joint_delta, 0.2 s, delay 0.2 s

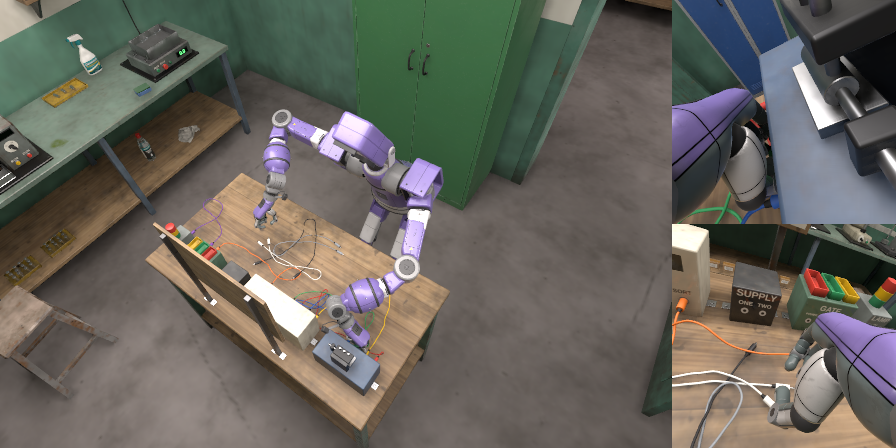R joints 85 97 -74 132 49 -52 82, 422 -351 945, 10 22 -97, 91 -42 0, 11, tips 17 28 106, 17 65 108, 7 44 74, -10 40 66. L joints 95 25 -78 60 40 -101 133, 626 266 851, 15 0 -99, 11 -99 2, 0, tips 4 -40 102, 20 -51 108, 7 -45 63, -11 -43 56. Torso joints 426. Base. Camera 1032 621 2427, -43 -40 -81, -59 80 -8

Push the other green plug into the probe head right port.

R500499500499500499500499t500500500i500500500m500500500r500500500 L501497501486499506494500t515484493i504517486m500500500r500500500 B500500500
